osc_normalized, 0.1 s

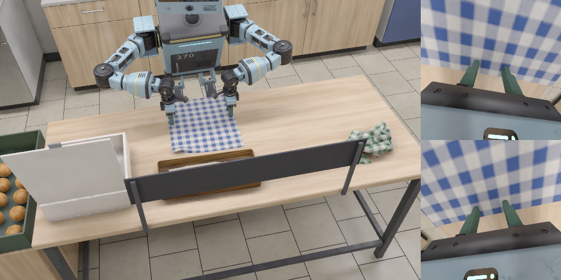R 443 -187 14, 0 1 -100, 100 -5 0, 48. L 456 116 14, 0 0 -100, -100 5 0, 48. Base. Camera 1964 -249 1386, -69 12 -71, 20 98 -3

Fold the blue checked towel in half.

[0.000, 0.000, 0.000, 0.000, 0.000, 0.000, 0.31, 0.001, 0.006, -0.001, 0.000, 0.000, 0.000, 0.30, 0.000, 0.000, 0.000]
